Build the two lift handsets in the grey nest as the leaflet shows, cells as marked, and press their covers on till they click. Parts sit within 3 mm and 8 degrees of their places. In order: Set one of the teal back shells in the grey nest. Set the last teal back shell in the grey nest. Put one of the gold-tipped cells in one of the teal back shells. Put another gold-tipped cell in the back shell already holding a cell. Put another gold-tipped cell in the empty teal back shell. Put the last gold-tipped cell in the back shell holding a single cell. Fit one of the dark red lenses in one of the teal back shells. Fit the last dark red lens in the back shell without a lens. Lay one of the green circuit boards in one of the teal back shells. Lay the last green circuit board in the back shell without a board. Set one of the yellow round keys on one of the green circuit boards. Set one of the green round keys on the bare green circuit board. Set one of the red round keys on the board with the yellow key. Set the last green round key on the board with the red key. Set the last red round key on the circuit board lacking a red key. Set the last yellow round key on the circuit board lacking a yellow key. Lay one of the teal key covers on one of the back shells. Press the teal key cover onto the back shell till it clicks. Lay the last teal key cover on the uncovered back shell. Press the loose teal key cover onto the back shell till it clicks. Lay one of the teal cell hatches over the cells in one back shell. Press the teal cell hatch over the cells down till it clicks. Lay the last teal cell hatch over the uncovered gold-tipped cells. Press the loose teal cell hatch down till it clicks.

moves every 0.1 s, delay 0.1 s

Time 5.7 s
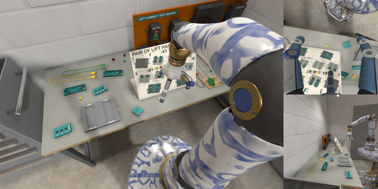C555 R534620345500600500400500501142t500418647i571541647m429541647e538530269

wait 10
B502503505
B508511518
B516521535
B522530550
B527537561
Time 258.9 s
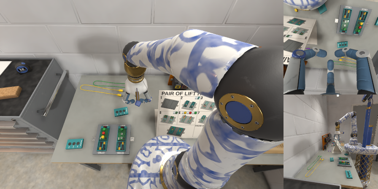C555 R499627334499600500409499541024t500480633i518510632m483509632e535530270

R555493512500496499500
R556497511500495499500
R556499510500495499500
R556500509500495499500
R557500506500495499500
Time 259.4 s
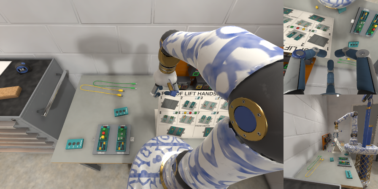C555 R528623340499600500406499533024t500480633i518510632m483509632e537529265

R558500504500495499500
R558500503500495499500
R557500503500495499500
R557501503500495499500
R557501502500495499500
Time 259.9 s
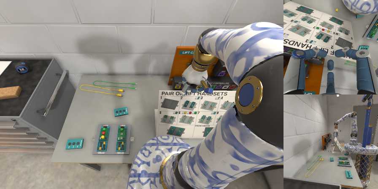C555 R557623341499600500403499525024t500480633i518510632m483509632e540530268

R558500502500495499500
R558500502500495499500
R557501502500495499500
R557501502501495499500
R558500502501496499500
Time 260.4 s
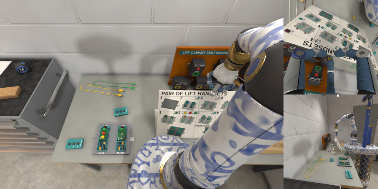C555 R587623342499600500401499515024t500480633i518510632m483509632e548531278

R558500502500496499500
R557501502500496499500
R557501502500496500500
R558501501501497500500
R558503502501497499500
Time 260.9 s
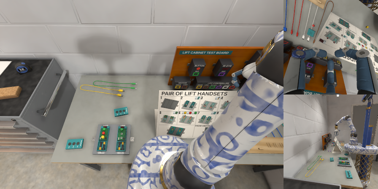C555 R617623342499600500400499508024t500480633i518510632m483509632e562537289

R556505502500497499500
R551514502500497499500
R544528501
R532541501501499499500
R517551501
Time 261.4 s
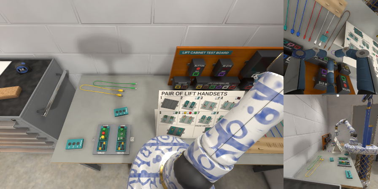C555 R645629343499600499400499503024t500480633i518510632m483509632e580550297

R506556501
R500556501
R499556500
R499556500
R499556500
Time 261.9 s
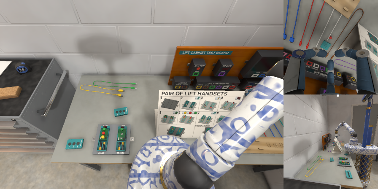C555 R650658343499600500400499502024t500480633i518510632m483509632e589560302

R499555500
R500551500
R500543500
R499533500
R499521500
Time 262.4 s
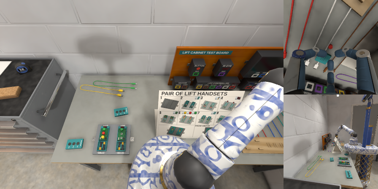C555 R650686343499600500400499502024t500480633i518510632m483509632e597573307

R500512500
R500505500
hold
hold
hold
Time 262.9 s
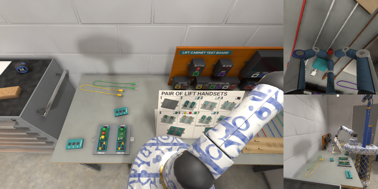C555 R650692343500600500400500502024t500480633i518510632m483509632e598577308

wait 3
R500502500
R500506500
R500510500
R500512500
R500510500
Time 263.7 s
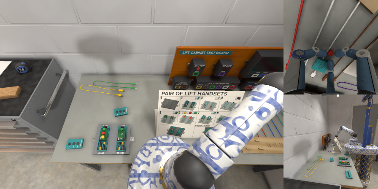C555 R650694343500600500400500502024t500480633i518510632m483509632e599578309

R500506500
R500503500
hold
Rm500501501
Rt500503500i498499500m502500501
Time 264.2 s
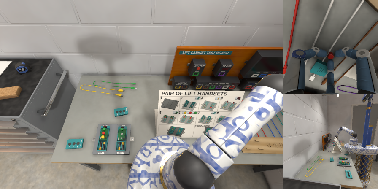C555 R650697343500600500400500502023t500480633i518510632m483509632e600580309

Rt500505500i496498500m504498501
Rt500505500i496498500
Rt500504500i496498500m504497500
Rt500504500i496498500m504497500
Rt500501500i498499500m501498500
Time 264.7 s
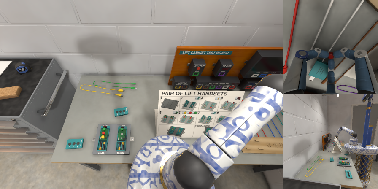C555 R650697343500600500400500502014t500486633i514508632m487509633e600580309

Rt500501499i498499498m502498498
Rt500502498i496498497m503497497
R500501500
R500495500t500503498m503497498
R500487500i496498498
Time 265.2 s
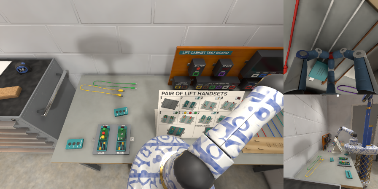C555 R650697343500600500400500502011t500487632i512507632m489508631e600580309

R500473499t500502499m503498499
R500461499e488476495
R500452500e485472494
R500447501m504498498
R500445500t500503498m505498497
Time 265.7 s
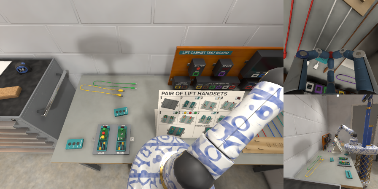C555 R650681343500600500400500502010t500487632i512507632m488507632e595570307

R500445499i496497497
R501445500
R501444500
R501445500
R499446500
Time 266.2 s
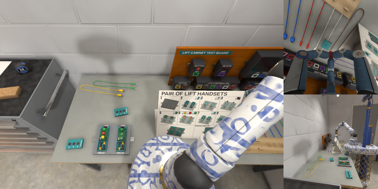C555 R650652343500600500400500502010t500487632i512506632m489507632e588557301

R492447500
R483451500500499500500
R468462500500498500500
R456475499499497501500
R449487499499496501500
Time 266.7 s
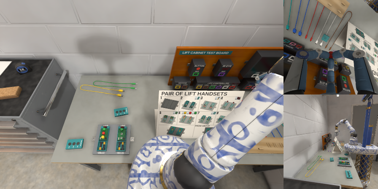C555 R642626343501600501400501501010t500487632i512506632m489507632e578547295

R445495498499496500500
R444499498499496500500
R444500498500496501500
R445500498500495501500
R445500498500495501500
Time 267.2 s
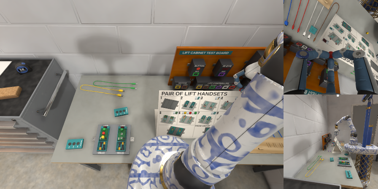C555 R614622342501600500400501494010t500487632i512506632m489507632e560536285

R444500499499495501500
R444500499499494501500
R445500499500494501500
R445500498500494501500
R444500499500494501500
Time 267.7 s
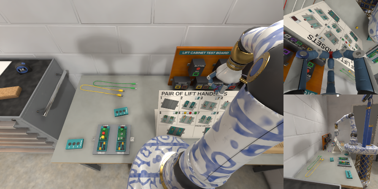C555 R584622342501600500401501484010t500487632i512506632m489507632e547531275

R445500499499494501500
R445500499499494501500
R445499499500494501500m506498496
R445500498500494501500
R445500498500494501500
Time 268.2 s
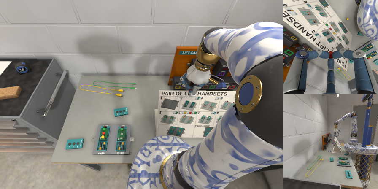C555 R555622341501600500404501473010t500487632i512506632m489507632e539530267

R445500497500494501500
R445500495500495501500
R446502490500495501500
R449506486500495501500
R454517484500495501500
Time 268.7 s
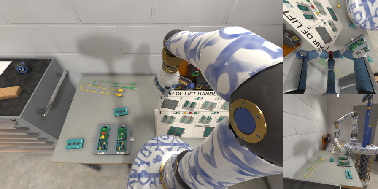C555 R525623339501600500407501463010t500487632i512506632m489507632e536529264

R460529484500495501500
R465538485499496501500
R468542486499497501500
R469544486500498501500
R470544487500498501500
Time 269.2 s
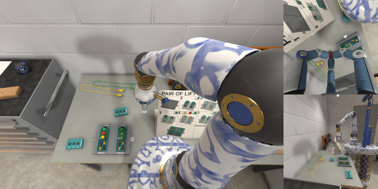C555 R504639331501600500410501456010t500487632i512506632m489507632e535530272

R470544487500497501500
R470544487500497501500
R470544486
R471544486500498501500
R471544487
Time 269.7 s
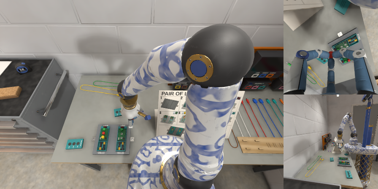C555 R488662324501600500412501453010t500487632i512506632m489507632e528536293

R472542488500498501500
R476537489
R482531491501499501500
R489522495
R496513498
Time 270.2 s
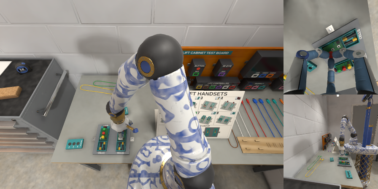C555 R475684318500600500413500450010t500487632i512506632m489507632e509548306

R499506500t500502499m504499497
R500502500i496498498m503499498
hold
hold
hold
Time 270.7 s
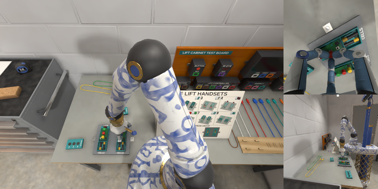C555 R473687318500600500413500450010t500487632i512506632m489508632e505551307

hold
hold
R500500500500500499500
R499501500500500497500
R499502500500500497500
R499504500
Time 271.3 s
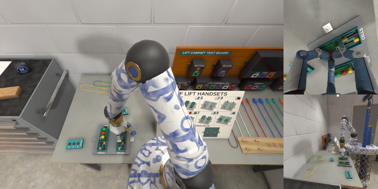C555 R473688318503600500414502450010t500487632i512506632m489508632e504551306

R500505500
R500504500
R500502500
R500502500
R500503500
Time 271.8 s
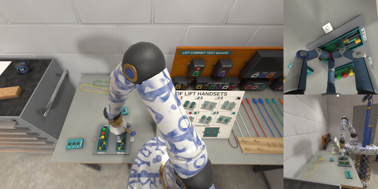C555 R473690318503600500414503450010t500487632i512506632m489508632e503553307

hold
R500501500
R500501500
Ri496499498m502497499
R500500500m503497498
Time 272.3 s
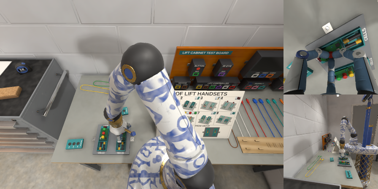C555 R473690318503600500414503450010t500487632i512506632m489508632e502553307

Ri496498497
hold
Rt500503498
hold
hold
Rt500502499i497498498m502498499
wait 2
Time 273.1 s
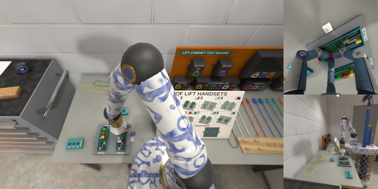C555 R473690318503600500414503450010t500487632i512506632m489507632e502553307

hold
hold
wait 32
Ri498498499m502499499
Rt500501500i499499500m501500500
R500499500t500499500i501500500m499500500
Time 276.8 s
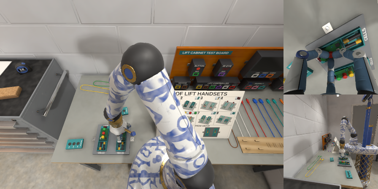C555 R473690318503600500414503450010t500487632i512506632m489507632e502553307

Rt500498500i501501500m499501500
Rt500497500i502502500m498501500
Rt500496500i503502500m496502500
Ri503502500
hold
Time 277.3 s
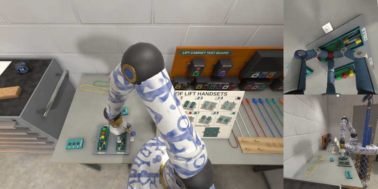C555 R473690318503600500414503450016t500483633i514508632m486508632e502553307

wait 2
R500499500
R501495500
R501491500
R500487500
R500484500
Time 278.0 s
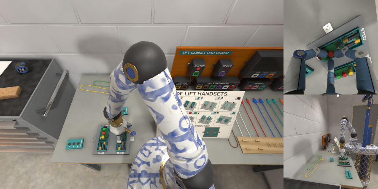C555 R473688318503600500414503450019t500482632i516509632m485509632e503552307

R500486500
R500491500
hold
hold
R500499500
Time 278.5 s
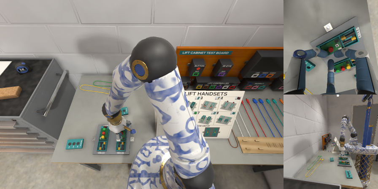C555 R473683318503600500414503450019t500482632i516509632m485509632e508548305

hold
hold
B497502500
B491505500
B484509500
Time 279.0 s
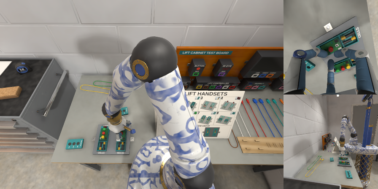C555 R473682317503600500414503450019t500482632i516509632m485509632e507548304

B477513500
B472516500
B468518500
B464520499
R500500500 B461522499
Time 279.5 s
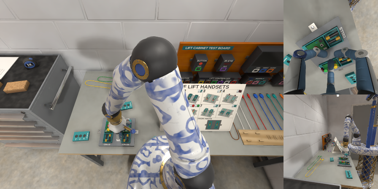C555 R473682317503600500414503450019t500482632i516509632m485509632e508548305

B459524500
B459524500
B459523500
B461522499
B464520500
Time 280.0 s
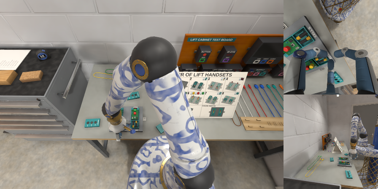C555 R473683317503600500414503450019t500482632i516509632m485509632e508548305

B468518500
B473515500
B478513499
B484509500
B491505500
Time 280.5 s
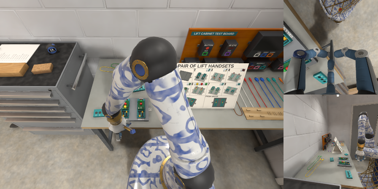C555 R473682318503600500414503450019t500482632i516509632m485509632e508548305

hold
hold
hold
hold
R506500502t500498500i501501500m498501500
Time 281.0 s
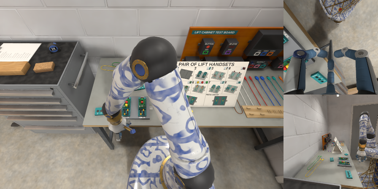C555 R473682318503600500414503450019t500482632i516509632m485509632e508548305

R513500506i502501500
R524499511
R534499515
R542500519
R547500521
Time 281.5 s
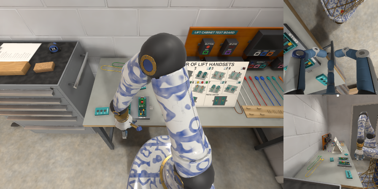C555 R482682322503600500414503450023t500480632i517510632m483510632e513547306

R549500522500501500500
R550499522
R550500521500500501500
R549500521
R550500520501500500500
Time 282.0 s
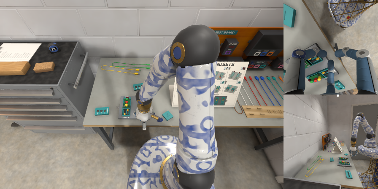C555 R509682333502600500413501450023t500480632i518510632m483510632e531545310

R551499519
R551499518501501500500
R551500517
R552500516
R552499516
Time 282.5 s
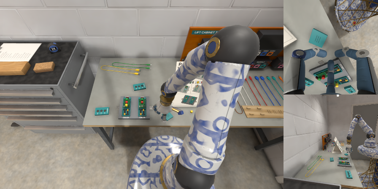C555 R536683342501600500413501451024t500480632i518510632m483510632e551546311

R551499516500501500500
R551500516
R552500516
R552500516501500500500
R551504515
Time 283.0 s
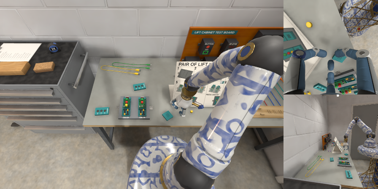C555 R564683350500600499413500452024t500480632i518510632m483510632e570551308

R547509514
R534516511
R520522506
R508521502
R502514501
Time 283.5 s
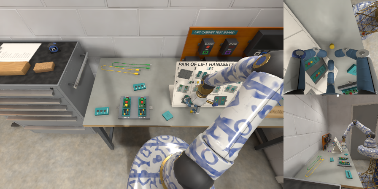C555 R585689356500600500413500451024t500480632i518510632m483510632e584560309

R499507500
hold
hold
hold
hold
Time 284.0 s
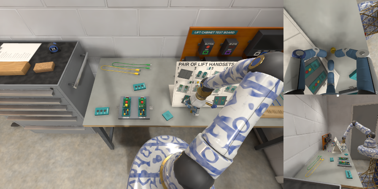C555 R585693356500600500413500451024t500480632i518510632m483510632e584562311

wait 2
R500502498
R500504495
R500508494
R500512495500501500500
R500511497
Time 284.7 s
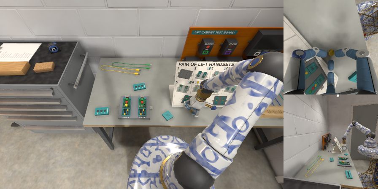C555 R585696354500600500413500452024t500480632i518510632m483510632e584563312

R500507499
R500503500
hold
hold
R500500500t500503500i498499500m502499500
Rt500505500i496498500m504497500
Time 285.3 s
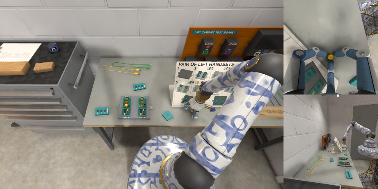C555 R585698354500600500412500452023t500480632i518510632m483510632e584565313

Rt500505500i496498500
Rt500504500i496498500m504497500
Rt500504500i496498500m504498500
Rt500501500i498499500m501500500
Rt500501499i497499498m503499498
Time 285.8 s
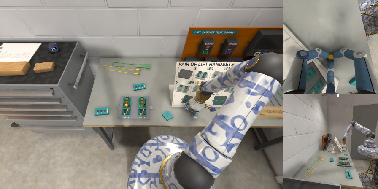C555 R585698354500600500412500452013t500487633i513507633m487507633e584565314

Rt500502497i495497496m505497496
R500499500
R500494500
R499486500
R495475500
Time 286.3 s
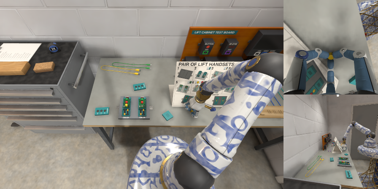C555 R585697354500600500412500452012t500486631i512507632m488507632e584564313

R487468501
R470474503
R455486505499499501500
R447495506
R445498506
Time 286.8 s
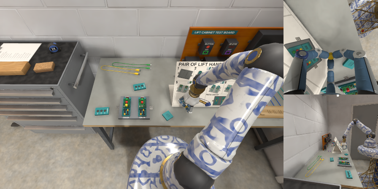C555 R570685356500600500412500452012t500486631i512507632m488507632e577555310

R444500506500499500500
R445500507
R446500506
R446499506
R445500506500499501500
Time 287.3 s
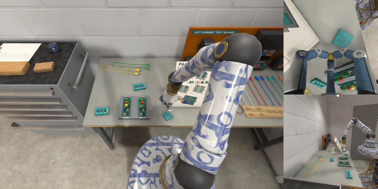C555 R541685359500600500413501451012t500486631i512507632m488507632e559554318

R445500506
R446500506
R448500506
R455501505500499500500
R464502504
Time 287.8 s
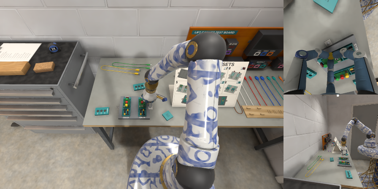C555 R513685363500600500413500450012t500486631i512507632m488507632e543557324

R477504503
R488506501
hold
hold
hold
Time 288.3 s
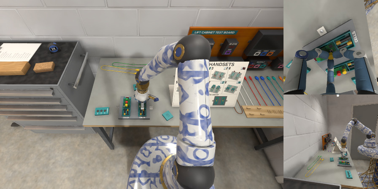C555 R504687364500600500414500449012t500486631i512507632m488507632e536560327

hold
R500500501
hold
R500500500
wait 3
R500500499500500501500
